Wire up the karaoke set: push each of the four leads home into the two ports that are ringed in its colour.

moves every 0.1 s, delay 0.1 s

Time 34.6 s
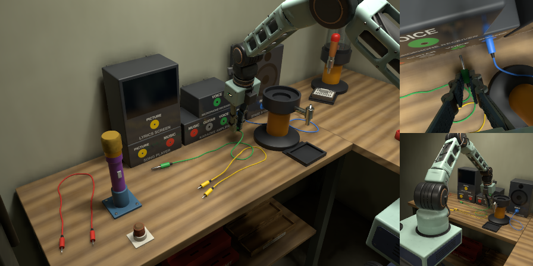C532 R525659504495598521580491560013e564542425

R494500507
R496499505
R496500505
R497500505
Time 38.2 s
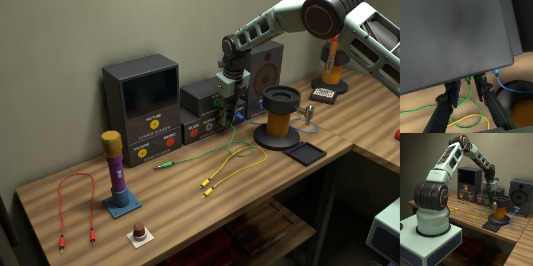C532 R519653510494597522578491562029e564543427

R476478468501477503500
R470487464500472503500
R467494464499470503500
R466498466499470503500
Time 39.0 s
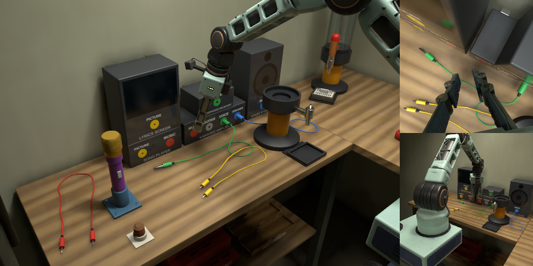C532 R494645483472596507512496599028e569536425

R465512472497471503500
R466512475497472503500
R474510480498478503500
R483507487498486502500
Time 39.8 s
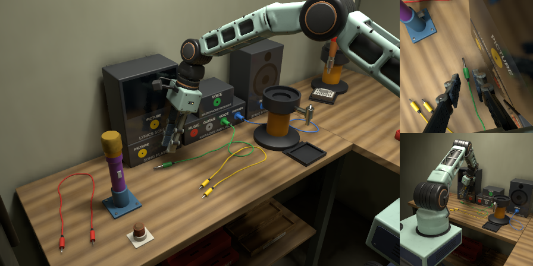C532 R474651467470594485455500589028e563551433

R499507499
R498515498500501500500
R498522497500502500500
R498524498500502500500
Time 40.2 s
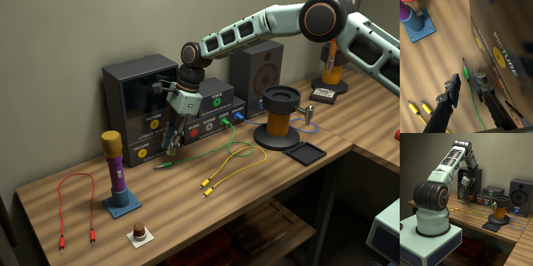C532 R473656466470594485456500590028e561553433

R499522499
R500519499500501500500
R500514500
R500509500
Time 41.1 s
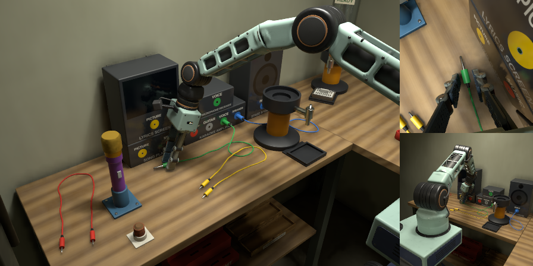C532 R473666466469594486458500591028e560558435

R500502500500500500490
R500502501500500500478
hold
hold
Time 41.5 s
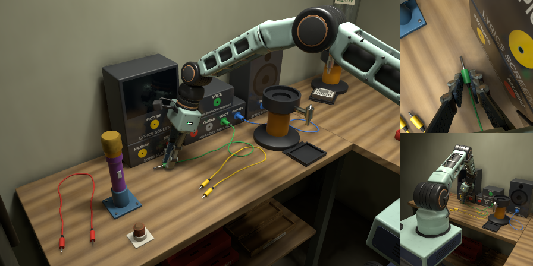C532 R473666466469594485458500591014e560558435

hold
hold
hold
hold
R502491500500501500500
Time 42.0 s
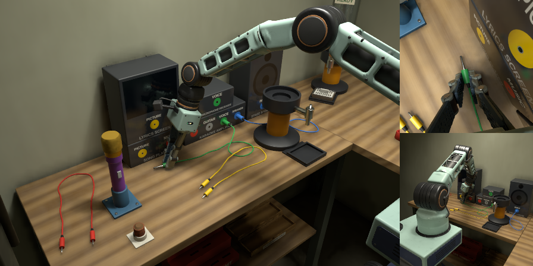C532 R473666466469594486458500591013e560558435

R506480502500504500500
R517471506500513500500
R530470509500521500500
R537473512500526499500
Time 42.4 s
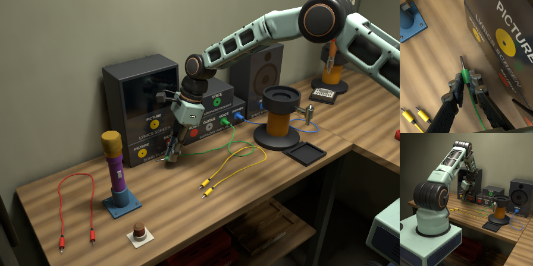C532 R477659467467594489467500594013e563550433

R540478515500528499500e518462479
R540482516499529499500e516468478
R540483518500529499500
R540484521500529499500
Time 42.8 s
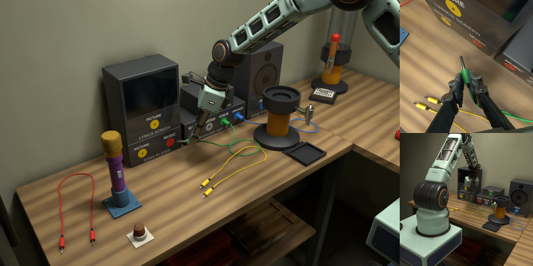C532 R496648474466594505514500599013e574530422

R538485523500529500500
R537486525500529499500
R535487526500528499500
R533487527500528499500
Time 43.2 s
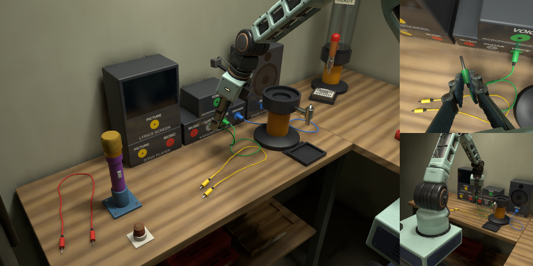C532 R513641485471594519555500583013e578523416

R529488527500526499500
R515492525500518500500
R501497520501509500500
R497500512
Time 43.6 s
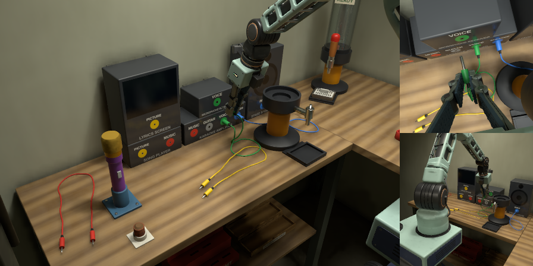C532 R522637496479594526579501561013e575525415

hold
R500499500
R501500499500500500500
R499500501
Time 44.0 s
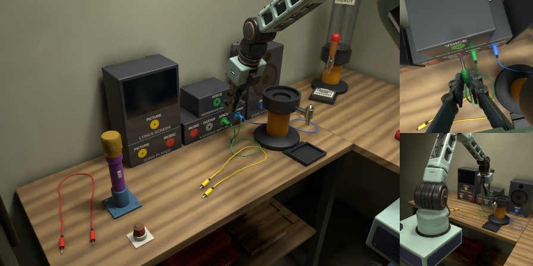C532 R521637498479594527580500560013e575525415

R496500505
R494501508
R494501508
R495500507
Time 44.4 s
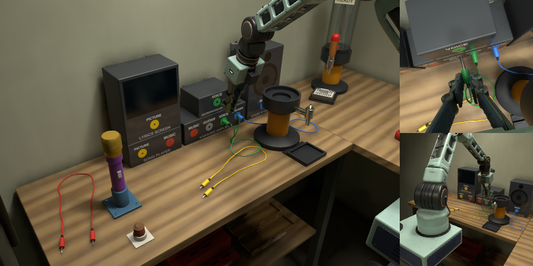C532 R520637500480594527580500560013e573527417

R496500506
R496501504
R496500504
R497499504
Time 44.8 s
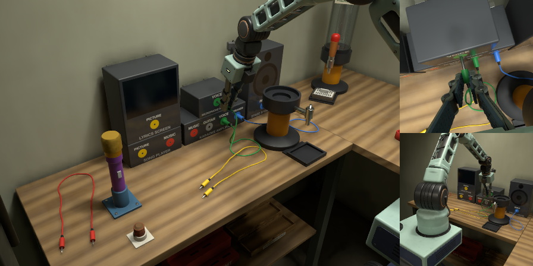C532 R518637502480594527580500560013e572529418

hold
R499500501
hold
hold
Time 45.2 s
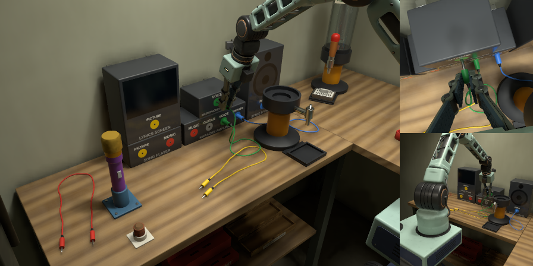C532 R517637503480594527580500560013e572529419

R496500506501500501500
R491499512
R489499515
R489499515501500501500
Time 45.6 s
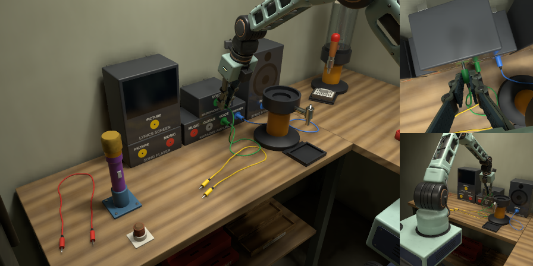C532 R516637505479594527580500560013e571531420

R488498517503500502500
R489498515504500503500
hold
R492499510
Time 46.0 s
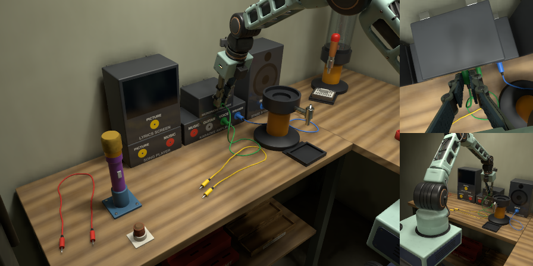C532 R513637509479594527580500561014e569534422

hold
hold
R497501505502500501500
R500502500500500500500e498499495
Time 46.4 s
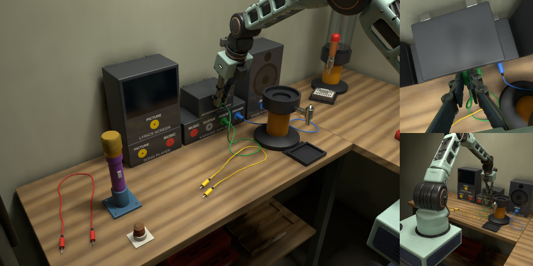C532 R513637509479594527580500560013e570534422

R501502499e497499496
R501502499e499500499
hold
hold
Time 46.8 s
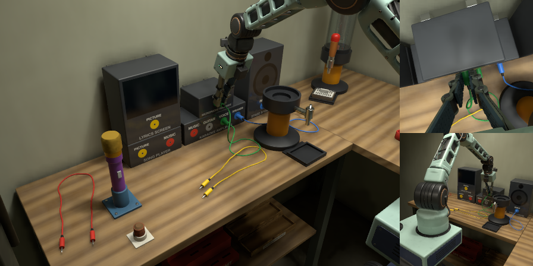C532 R513637508479594528580500561013e569533421

R501502499500500499512
hold
hold
hold
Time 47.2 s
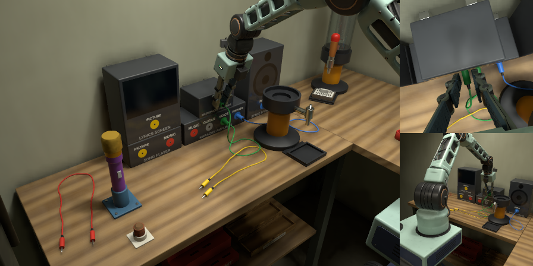C532 R513637508480594528580499560025e569534421

hold
hold
R502491497499500500503
R504482495499499500500
R505475493500492500500
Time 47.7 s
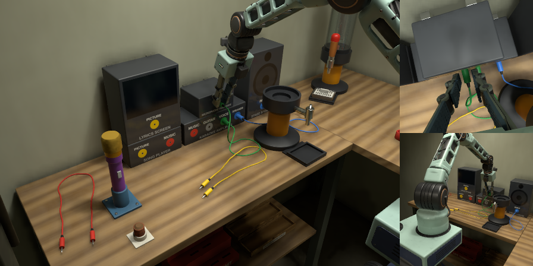C532 R514633507479594527579500561029e570531420

R506476493500483500500
R505484494500476500500
R503495493500472500500
R502501486499471500500
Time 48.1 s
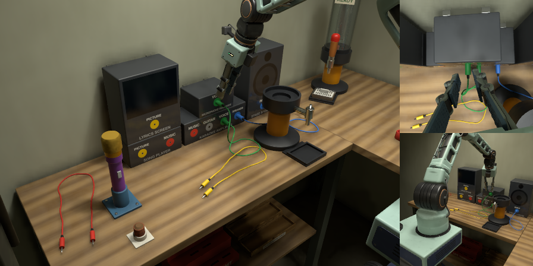C532 R516627504472594519555499584028e580526423

R503502478499471500500
R503502470500471500500
R504502464500471500500
R504503461499471500500
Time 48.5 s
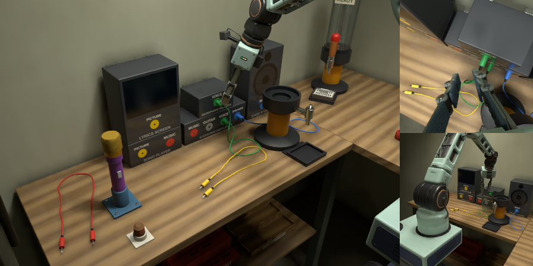C532 R518627491466594505514499599028e587522424

R504503462499474500500
R503502470500480500500
R502501480500487500500
R501501490499493500500
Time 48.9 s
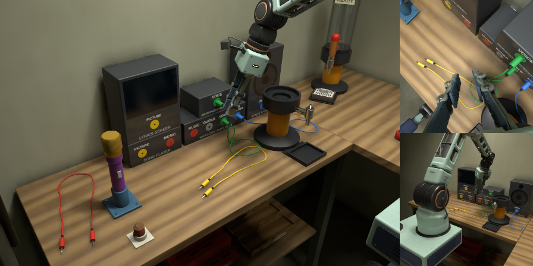C532 R519628478466594495483499599028e592519423

hold
hold
hold
hold
B500502500
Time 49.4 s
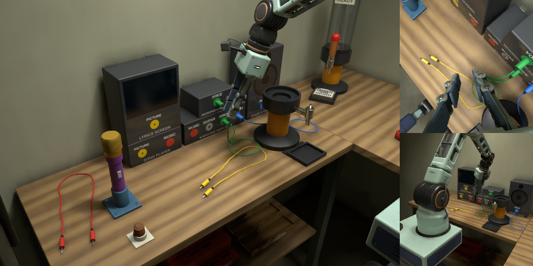C532 R519628478466594493481500598028e592520423

B501506500
B502511500
B503516500
B504520500
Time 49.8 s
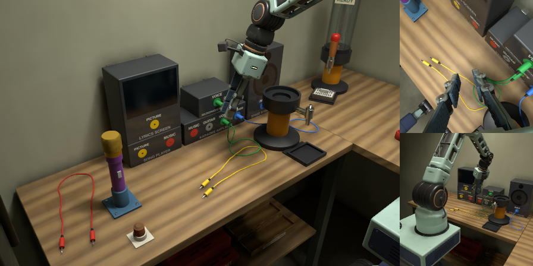C532 R516628476466594493481500598028e590520422

B505524500
B505527501
B506529501
B506532500
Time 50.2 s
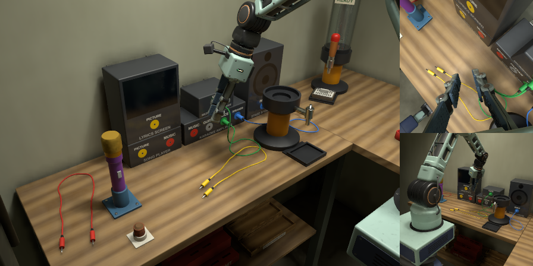C532 R504628470466594493481500598028e577520416

B506534500
B507536500
B507537501
B507537501
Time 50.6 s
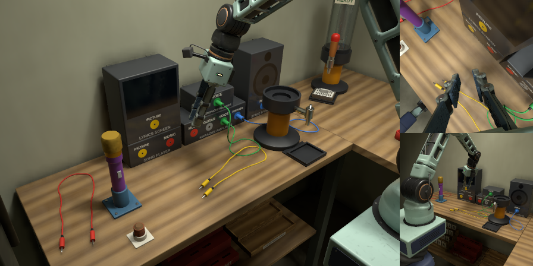C532 R492628464466594493481500598028e566520411

B507536500
B507536500
B507535500
B506533501
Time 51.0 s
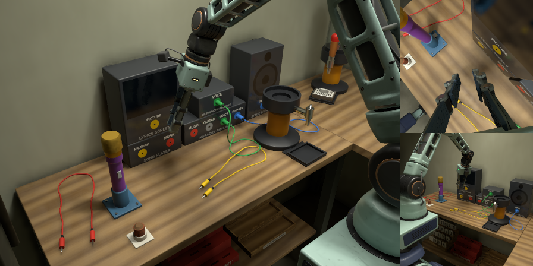C532 R475628456466594493481500598028e548520402

B506530501
B505528500
B505525500
B504521500
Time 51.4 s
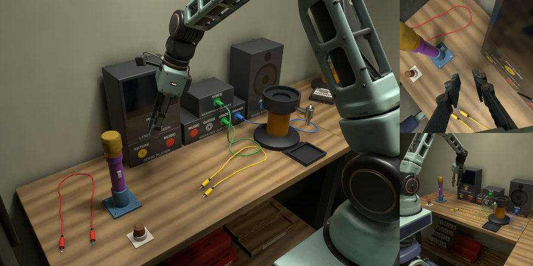C532 R463628450466594493480500598028e536520396

B503516500
B502512500
B501508500
hold
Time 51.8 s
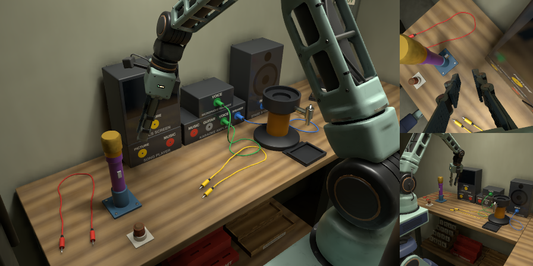C532 R459628448466594493480500598028e532520394

hold
hold
hold
hold
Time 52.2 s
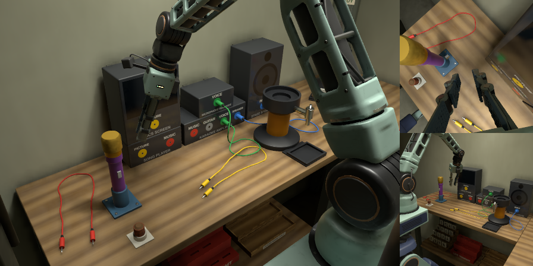C532 R458628448466594493480500598028e531520394

R502500491500496499500
R505500481501491499500
R507500468501484498500
R509500458501479497500
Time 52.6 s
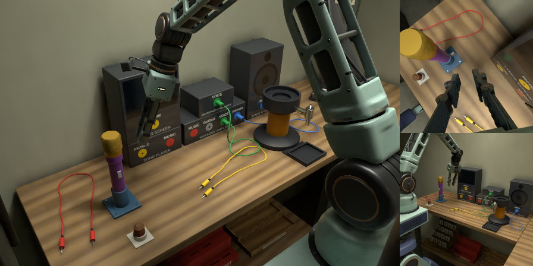C532 R460628440469595490467499595028e533517391

R507500452502476496500
R504501450502474496500
R499502451502472496500
R493503454502472496500
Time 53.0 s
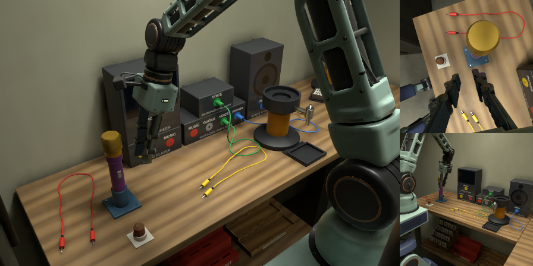C532 R462629418479596483434499575028e534514384

R483504458502471497500
R475506464502471498500
R467511472502472498500
R460516477502473499500
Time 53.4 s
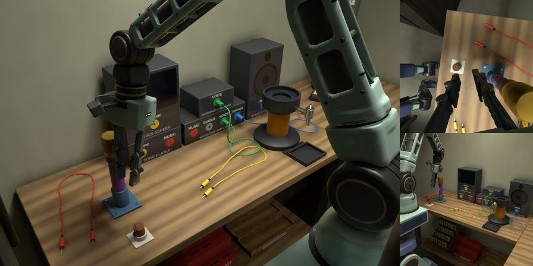C532 R454631404490598481410500544028e529515383

R457520482501474499500
R457521486500475500500
R456522490500476501500e460536507
R456523492500478501500
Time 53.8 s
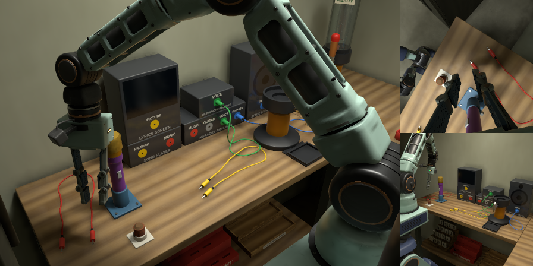C532 R433641396500598480400501501028e508532388

R458523493500480501500
R461522494500481501500
R470517497500486501500
R481511499500491501500
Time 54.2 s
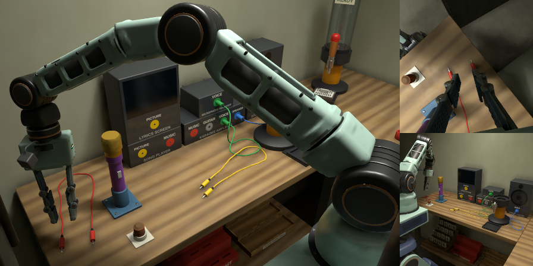C532 R417650393506598480404501474028e493551389

R491504500
R497501500500499501500
hold
hold
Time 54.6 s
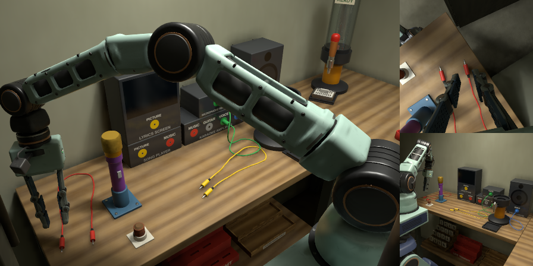C532 R414651393506598480405500470028e491554388

R500507499
R500515498
R501522497
R501524496
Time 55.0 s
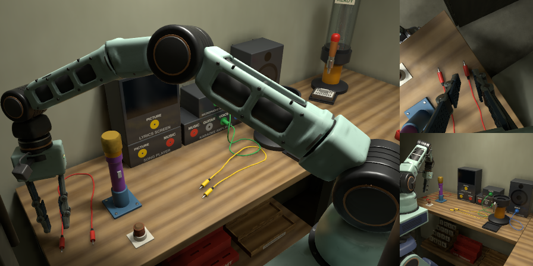C532 R415657392506598480405500470028e490556389

R501523497
R500519499
R500514500
R500509500
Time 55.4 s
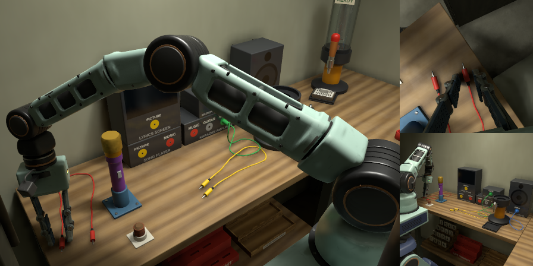C532 R415665391506598480405500470028e489559389

R500504500
R500502500
R500502500500501500500
hold
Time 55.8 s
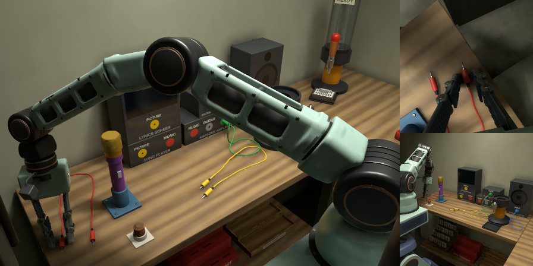C532 R415666391506598480405500470028e488560390

hold
R500502500500500500490
R500502500500500500490
R500502500500500500490
R500502500500500500477
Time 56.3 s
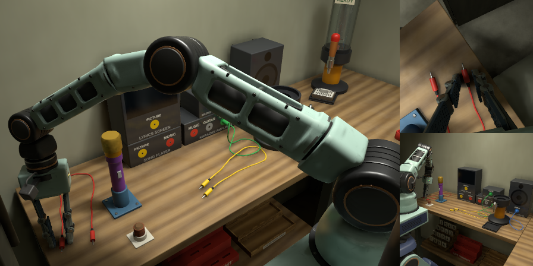C532 R415666391506598480404500471019e488560390

hold
hold
hold
hold
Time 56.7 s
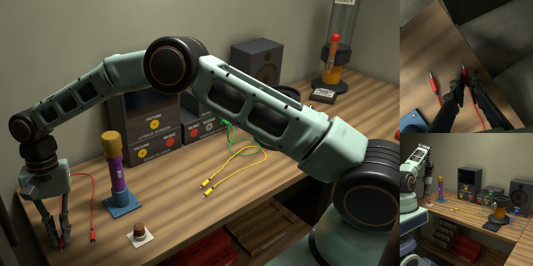C532 R415667391506598480404500471011e488560390

hold
hold
R500491501
R500480505500502500500
R503468516500509500500
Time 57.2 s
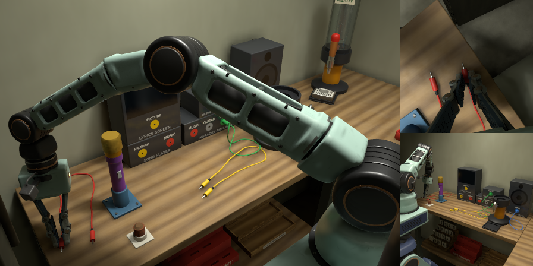C532 R415664392506598480404500471010e490557390

R505464528500516500500
R507463537499520500500
R508466541500522499500
R508467542500523499500
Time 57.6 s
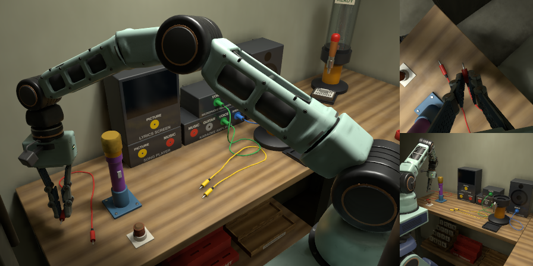C532 R417649405500598479400499495010e496550394

R508467541500524500500
R512468542500525500500
R514469541500527500500
R517471538500528500500
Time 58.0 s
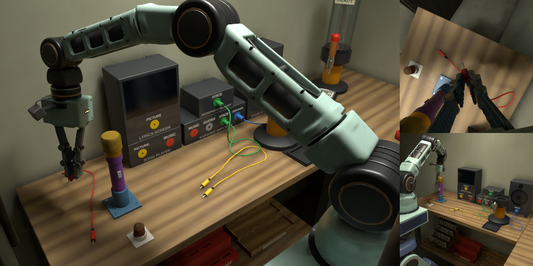C532 R422634423493598480406500533010e504544398

R520474534501528500500
R524478530501529500500
R527482525500529500500
R530487523500528500500e519476491
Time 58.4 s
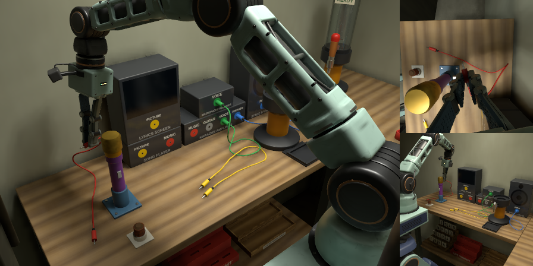C532 R431623438485598486429499570010e513534398

R532491522500528499500
R534497522500528499500
R538504523500529500500
R541511522500528500500
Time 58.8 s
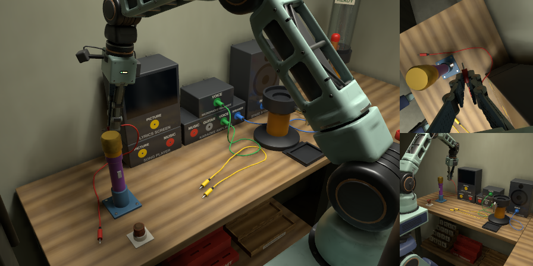C532 R446621448481598493465500594010e522525395

R543517523500527499500
R543522523500526499500
R543524523500526500500
R542526523500525500500
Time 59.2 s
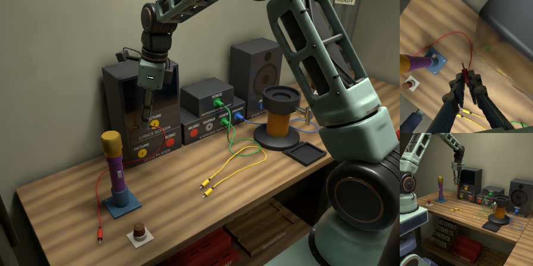C532 R464629458479598501506500600010e527522394

R540527523500525500500
R539529524500525500500
R538529525500525500500
R538530526500524499500
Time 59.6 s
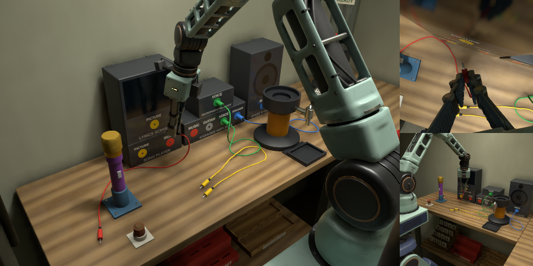C532 R482641469481598509544501590010e529524399

R536530526500524499500
R534530525501524500500
R531528524501522500500
R517518521500514499500
